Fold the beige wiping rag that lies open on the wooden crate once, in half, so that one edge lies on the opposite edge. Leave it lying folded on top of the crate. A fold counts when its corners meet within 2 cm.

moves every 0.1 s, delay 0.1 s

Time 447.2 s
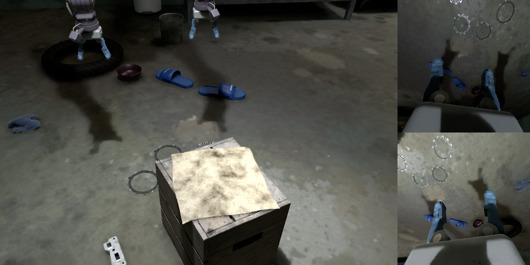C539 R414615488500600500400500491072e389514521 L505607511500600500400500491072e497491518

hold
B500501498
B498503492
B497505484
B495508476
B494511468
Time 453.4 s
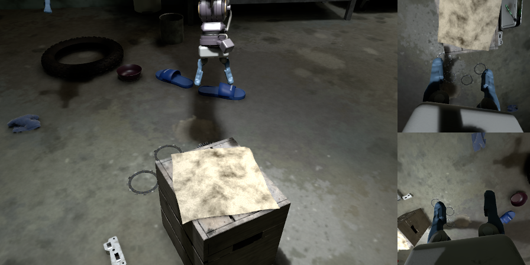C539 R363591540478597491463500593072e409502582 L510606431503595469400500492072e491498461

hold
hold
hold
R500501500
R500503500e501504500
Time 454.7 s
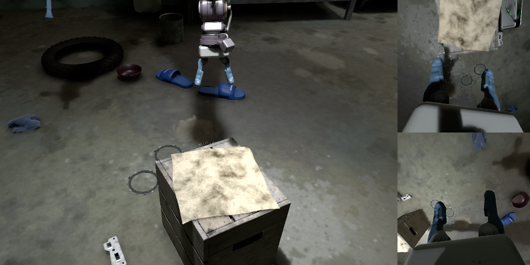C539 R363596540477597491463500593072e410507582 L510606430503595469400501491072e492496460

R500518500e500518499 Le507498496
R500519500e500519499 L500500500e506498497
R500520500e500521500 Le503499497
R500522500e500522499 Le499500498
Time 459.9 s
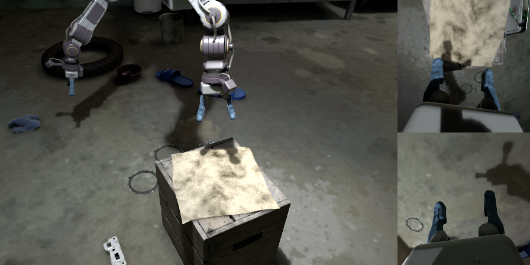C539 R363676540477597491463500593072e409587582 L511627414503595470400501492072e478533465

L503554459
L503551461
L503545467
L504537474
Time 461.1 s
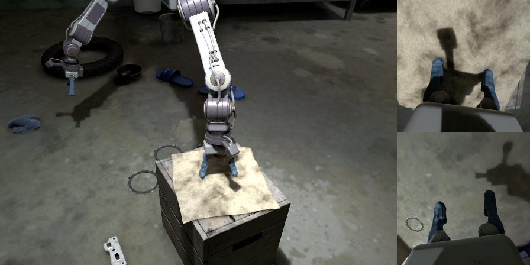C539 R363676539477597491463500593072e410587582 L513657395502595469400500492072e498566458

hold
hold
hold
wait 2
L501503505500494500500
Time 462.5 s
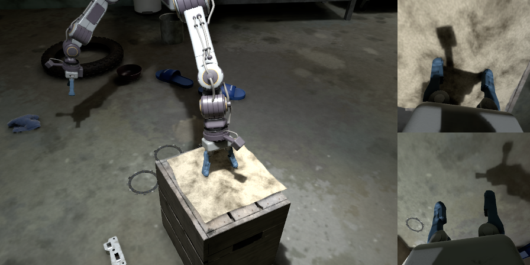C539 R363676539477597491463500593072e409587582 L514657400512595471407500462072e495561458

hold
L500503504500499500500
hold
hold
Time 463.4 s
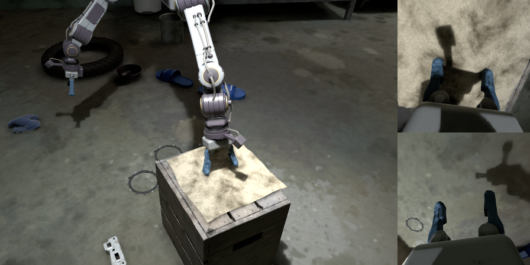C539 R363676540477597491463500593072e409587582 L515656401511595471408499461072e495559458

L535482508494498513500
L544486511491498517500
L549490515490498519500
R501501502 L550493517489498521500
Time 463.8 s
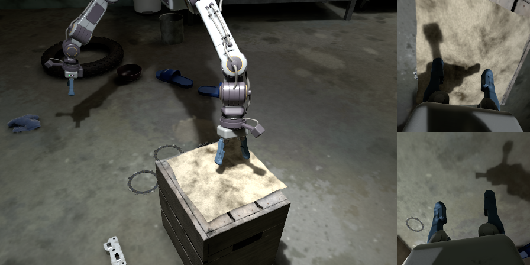C539 R363676539477597491463500593072e409587582 L525649403500594465410485460072e502555459

L544496515490498522500
L535500514490498522500
L522506511490499522500
L511512510490500522500
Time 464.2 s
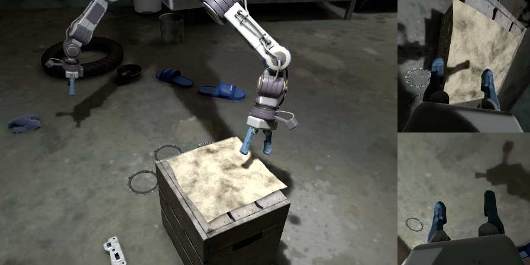C539 R363676540478597491463500593072e409587582 L540648407479586454418459461072e518565464

L501515508492501519500e544558551
L502510506493500514500
L508503503493499510500
L510501501493498508500
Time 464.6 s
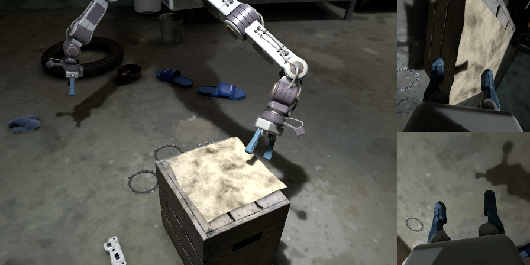C539 R363676540478597491463500593072e409587582 L541652410461575447429439466072e533583478

L507503502494499510500
L503505502494500511500
L500505502495500510500
hold
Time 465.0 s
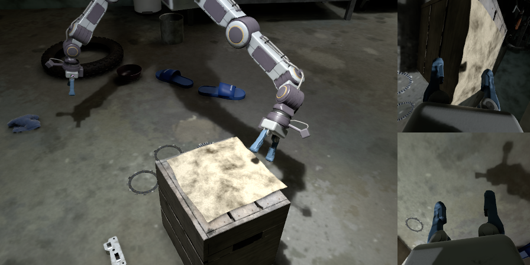C539 R363676540477597491463500593072e409587582 L544653411454567442436430469072e534592485

hold
hold
hold
hold
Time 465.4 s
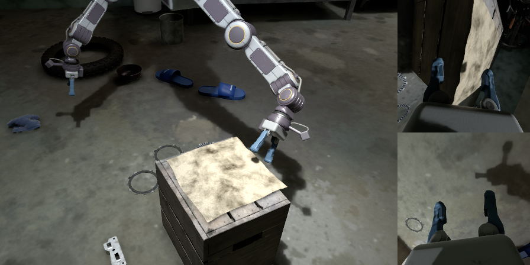C539 R363676540477597491463500593072e409587582 L543654411451563440440425471072e533594486

L495503499
L490506496500500500496
L485509493
L483509492500500500490
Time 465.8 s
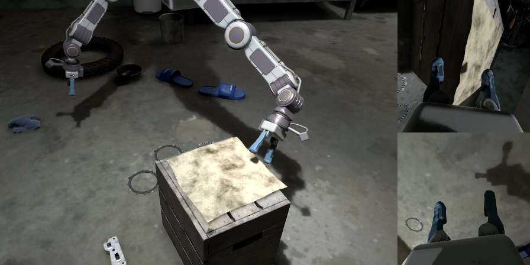C539 R363676540477597491463500593072e409587582 L542655411451563440440425471071e532594486

L485507493
L489503496500500500486
L495496498
L500490500500500500481
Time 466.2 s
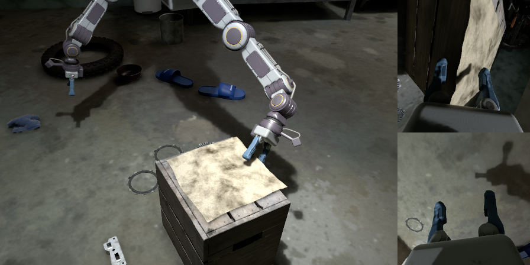C539 R363676540477597491463500593072e409587582 L537657408451563440440425471057e531594484

L504488501
L505489503501500500481
L504494503
L504499503500500500480
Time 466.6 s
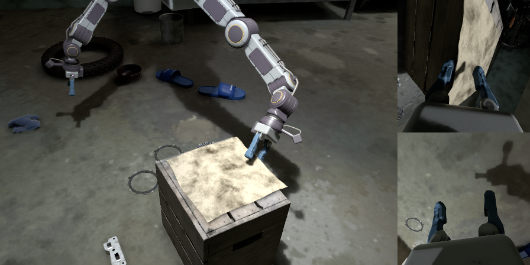C539 R363676540477597491463500593072e409587582 L538654408451563440440426471033e533591484

L505503503
L505505503500500500486
L505506502
L505506502500500500492
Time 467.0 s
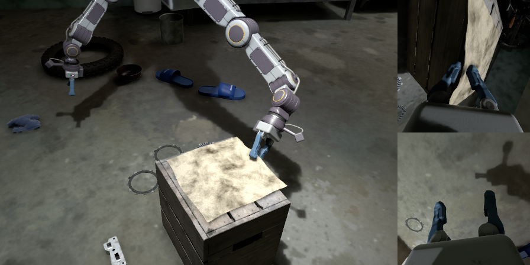C539 R363676540477597491463500593072e409587582 L539654409451563440440426471008e533592484

L504504501
L502503501
hold
hold
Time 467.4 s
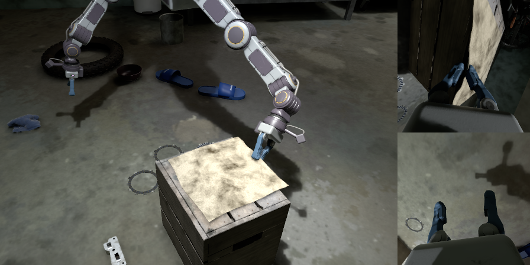C539 R363676540477597491463500593072e409587582 L540656410451563440440426471001e532594485

L501500500
hold
hold
hold
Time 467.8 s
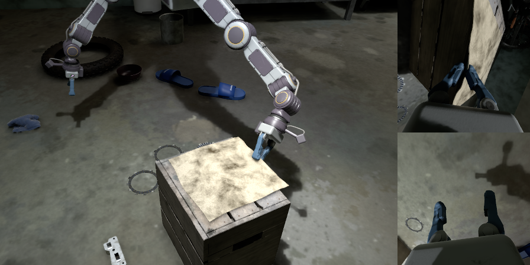C539 R363676540477597491463500593072e409587582 L541656410451563440440426471001e532594485

L499498499502500496500
L498495498504500492500e510469488
L498493498506499488500
L498492499508498485500
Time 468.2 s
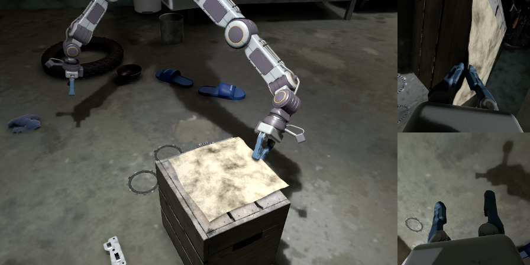C539 R363676540477597491463500593072e409587582 L540655410453566441437429470001e534591484

L499493500510498482500
L497495500511498480500
L495498500511499479500
L493500500511500479500
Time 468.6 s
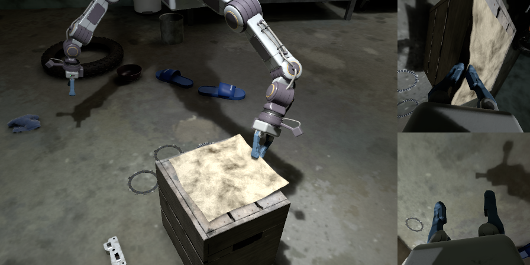C539 R363676540477597491463500593072e410587582 L540653409468579448425445462001e529571471

L493500499511500479500
L493499497511500479500
L492499495511500478500
L491498494511500478500
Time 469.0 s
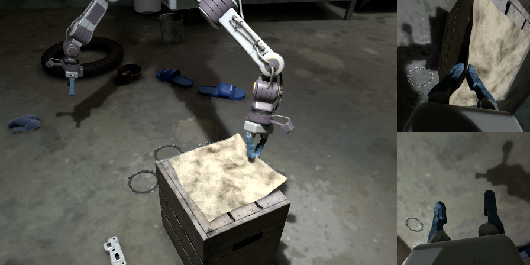C539 R363676540477597491463500593072e410587582 L538653409489590458415470457001e510566461

L489498493510500478500
L487499492510500479500
L483501491510500480500
L480502490510500481500
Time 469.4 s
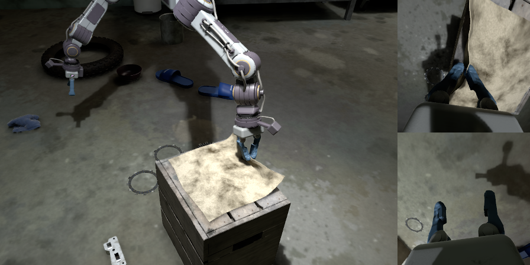C539 R363676540477597491463500593072e410587582 L535652407512594469411497455001e494566458

L477503488508500484500
L475503487507500487500
L474503486505500490500
L474503487504500492500
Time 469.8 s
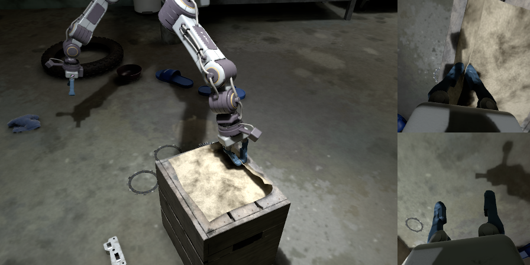C539 R363676540477597491463500593072e410587582 L528653403530593479412518455001e486569458

L477502488
L481501490502500496500
L488500494501500498500
L494500497
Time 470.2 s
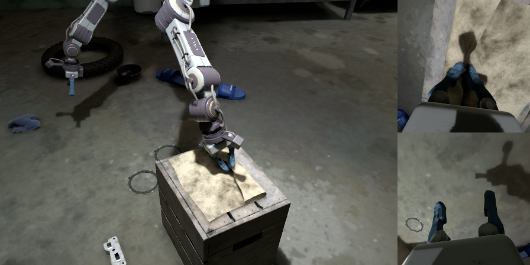C539 R363676540477597491463500593072e410587582 L520654399537591482414526456001e484572459

hold
hold
hold
hold
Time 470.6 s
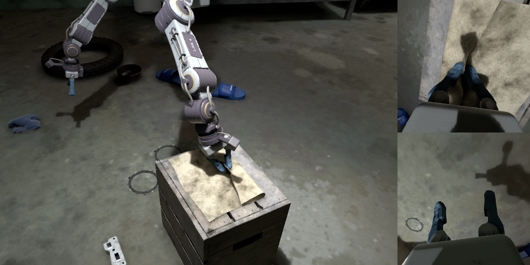C539 R363676540477597491463500593072e410587582 L518654399538591483414527456001e483572459

hold
hold
L499500499
L493500496499500499500
L486500493
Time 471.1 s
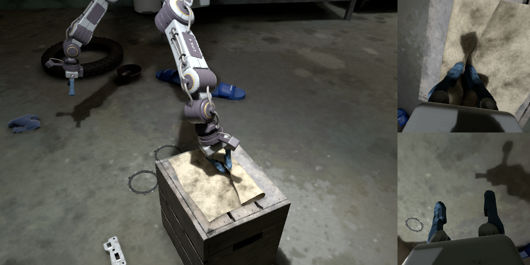C539 R363676540477597491463500593072e410587582 L518654398538591482414527456001e483572459

L478500489498501498500
L473500486497501498500
L469500484497501497500
L468499483496501497500
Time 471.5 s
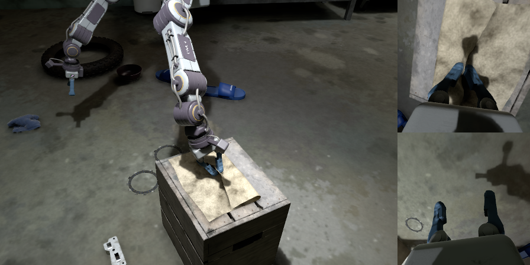C539 R363676540477597491463500593072e410587582 L511654395539590480414528456001e482574460

L472499485497501497500
L477500487497501498500
L485500492
hold
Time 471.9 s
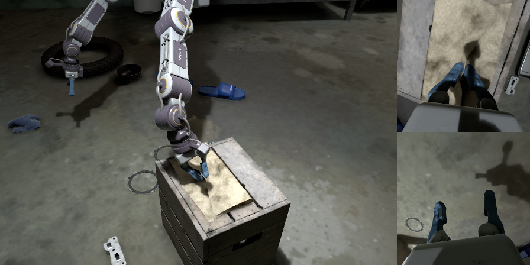C539 R363676540477597491463500593072e410587582 L501654390542588476415529456001e483579461

hold
hold
L500500499
hold
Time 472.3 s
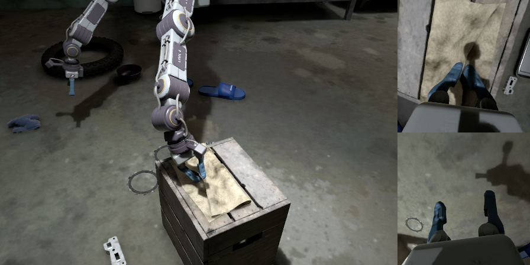C539 R363676540477597491463500593072e410587582 L500654389542587476415529456001e484581461

hold
hold
hold
hold
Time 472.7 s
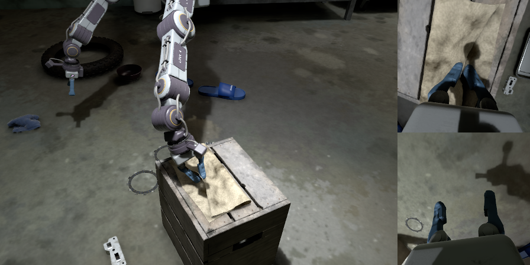C539 R363676540477597491463500593072e410587582 L500654389542587476415529456001e484581461

hold
hold
L498500498498501499500
L495501496496502498500
L492502494494502497500
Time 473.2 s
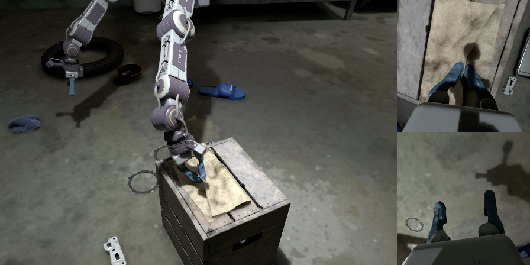C539 R363676540477597491463500593072e410587582 L500654389542587475415529457001e484581461

L490503493493502497500
L491504494493502498500
L494504495494502499500
L496503497
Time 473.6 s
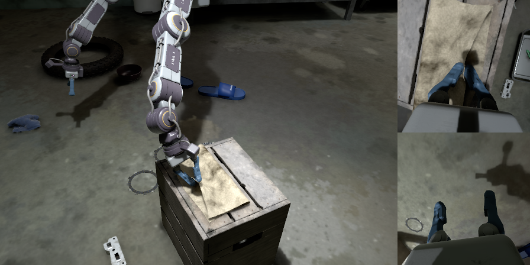C539 R363676540477597491463500593072e410587582 L497655387544584467414528456001e481582462

L498502498498501499500
L499501499
hold
hold
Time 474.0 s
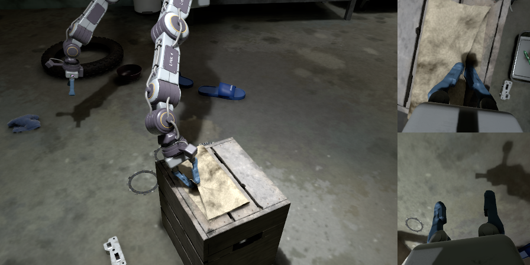C539 R363676540477597491463500593072e410587582 L497655386544582465414527457001e479583463

hold
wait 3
L500500500500500500510
L500500500500500500506
L500500500500500500510
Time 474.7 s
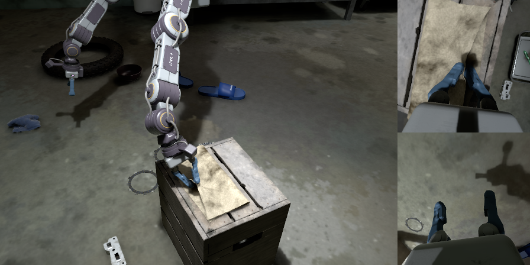C539 R363676540477597491463500593072e410587582 L497655386544582465414527457002e479583463

hold
hold
hold
L499501501500500500509
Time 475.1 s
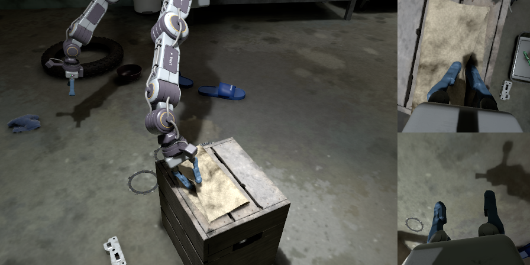C539 R363676540477597491463500593072e410587582 L497655386544582464414527457010e479582463

L498500502
L497498503500500501514
L494494506
L493488511501501502514
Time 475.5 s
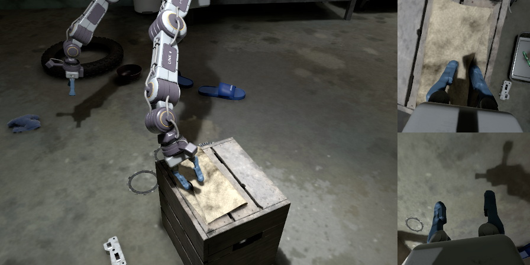C539 R363676539477597491463500593072e410587582 L497654386544582464414527456027e478581462

L494479518502501503500
L497471525504502506515
L502465534506503509500e466447507
L506462542507505512516
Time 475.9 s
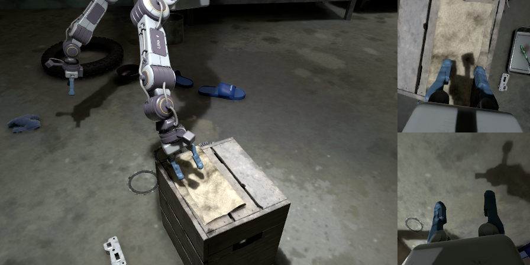C539 R363676540477597491463500593072e410587582 L494648393539585466412524459045e467570463

L510461548508505515500
L511461551509505516515
L511463550509505516500
L510466547509506515510
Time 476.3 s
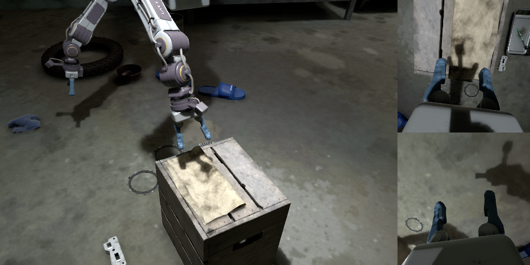C539 R363676540477597491463500593072e409587582 L497635408523593471406512467065e460551466

L508471541508505514500
L506477533507504511500
L503486521
hold
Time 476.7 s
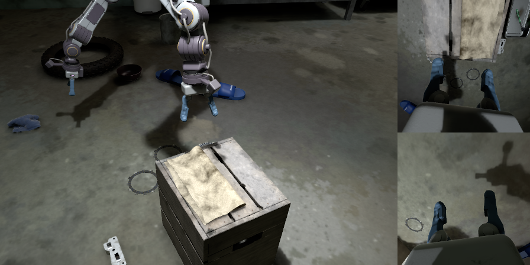C539 R363676540477597491463500593072e409587582 L500625421507597478404501473071e463539468

hold
L500500501501500501500
hold
hold
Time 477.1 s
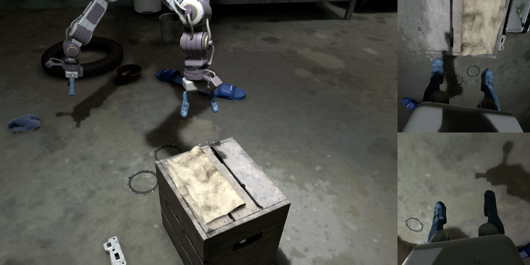C539 R363676540477597491463500593072e409587582 L500624422505598480404500473071e464537468

hold
hold
hold
hold
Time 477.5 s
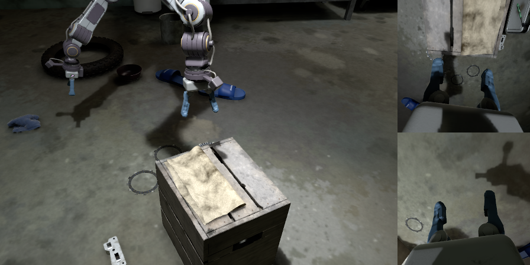C539 R363676540477597491463500593072e409587582 L500624423505598480404499473071e464537468

hold
hold
hold
hold
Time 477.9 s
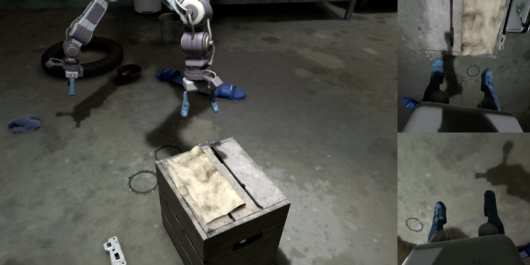C539 R363676540477597491463500593072e409587582 L500624423505598480404499473071e464537468

done
